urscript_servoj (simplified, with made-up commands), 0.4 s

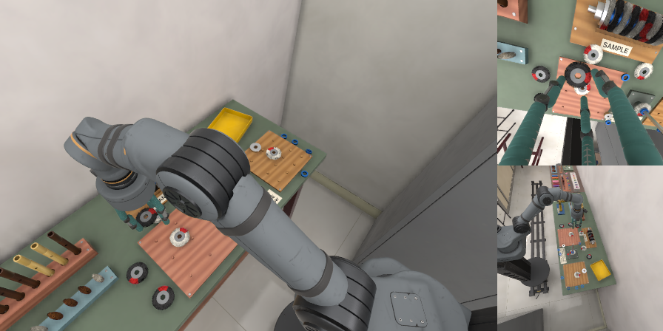R joints -35 23 42 73 -23 76 115, 626 169 103, 0 -3 -100, 83 -55 2, 63. Torso joints 760. Base. Camera 252 240 726, 37 -47 -80, -77 -64 2
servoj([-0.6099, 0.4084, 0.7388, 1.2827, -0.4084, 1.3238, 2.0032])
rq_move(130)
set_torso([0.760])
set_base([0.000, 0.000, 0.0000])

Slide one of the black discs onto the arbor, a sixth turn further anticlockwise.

servoj([-0.5798, 0.5479, 0.4959, 1.4939, -0.4080, 1.3312, 2.0082])
rq_move(140)
set_base([0.000, 0.000, 0.0001])
